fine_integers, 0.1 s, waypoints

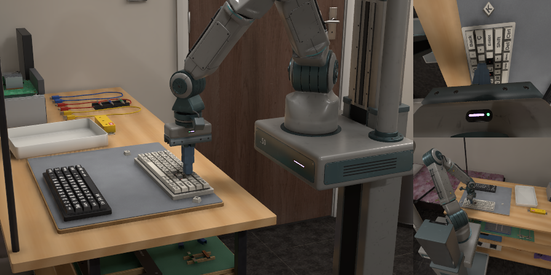R 429 19 56, 1 -1 -100, 100 3 1, 0. Base. Camera 988 1479 646, -37 -88 -31, -92 39 0
42946,1860,5626,21869,22426,31,0,0,0,0

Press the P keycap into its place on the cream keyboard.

42986,1861,5606,21740,22548,59,0,0,0,-1
